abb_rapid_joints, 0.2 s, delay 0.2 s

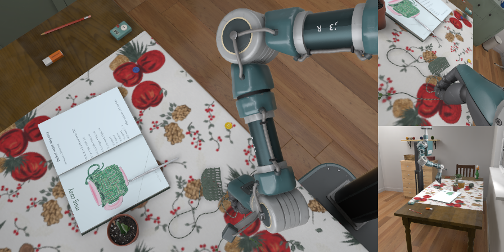R joints 41 50 -85 112 37 -95 167, 365 -209 805, 9 20 -98, -11 -97 -21, 0, tips 16 43 125, 24 50 125, 7 47 124, -11 43 56, -22 42 51. Torso joints 804. Camera 521 -146 1669, -19 -33 -92, -81 58 -4
MoveAbsJ [40.8,50.2,-85.4,111.9,37.3,-95.3,166.5], vmax, fine, tool0;
g_MoveTo 0.0;
Set_thumb [16.1,42.9,124.5];
Set_index [23.6,49.5,125.4];
Set_middle [7.1,46.6,124.4];
Set_ring [-10.6,43.3,55.6];
Set_little [-22.3,42.0,50.5];
Set_torso [803.5];

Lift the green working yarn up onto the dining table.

MoveAbsJ [40.4,49.1,-85.7,111.0,36.5,-95.6,167.0], vmax, fine, tool0;
Set_thumb [16.8,57.2,118.6];
Set_index [21.2,41.6,122.2];
Set_middle [5.7,40.9,121.2];
Set_ring [-10.8,43.6,55.4];
Set_little [-21.6,41.3,51.1];
